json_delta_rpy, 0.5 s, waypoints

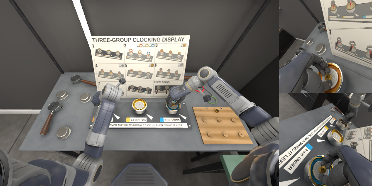R 473 -202 67, 0 -1 -100, -9 100 -1, 18, tips 15 30 124, 23 63 126, 6 62 125, -10 41 66, -21 39 60. L 473 199 65, 1 0 -100, -53 -85 0, 17, tips 15 -31 125, 24 -63 125, 6 -62 125, -10 -40 66, -21 -39 59. Base. Head 0 53. Camera 108 -1 658, 60 0 -80, 0 -100 0

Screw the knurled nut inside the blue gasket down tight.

{"right": {"position": {"x": -0.4, "y": 0.2, "z": -0.2}, "rotation": {"roll": 0.2, "pitch": 0.0, "yaw": 4.9}, "grip": 0.00, "thumb": {"thumb_x": 1.1, "thumb_y": 8.7, "thumb_z": -1.8}, "index": {"index_x": -0.7, "index_y": -7.5, "index_z": -1.5}, "middle": {"middle_x": 0.0, "middle_y": -6.7, "middle_z": -1.9}, "ring": {"ring_x": 0.0, "ring_y": 0.0, "ring_z": -2.0}, "little": {"little_x": 0.1, "little_y": 0.0, "little_z": -1.9}}, "left": {"position": {"x": -0.8, "y": 1.1, "z": 0.0}, "rotation": {"roll": 0.2, "pitch": 0.5, "yaw": 5.4}, "grip": 0.00, "thumb": {"thumb_x": 0.5, "thumb_y": -8.1, "thumb_z": -2.0}, "index": {"index_x": -0.9, "index_y": 5.5, "index_z": -0.4}, "middle": {"middle_x": 0.1, "middle_y": 5.5, "middle_z": -1.1}, "ring": {"ring_x": 0.0, "ring_y": -0.1, "ring_z": -0.6}, "little": {"little_x": -0.2, "little_y": 0.0, "little_z": -0.3}}}
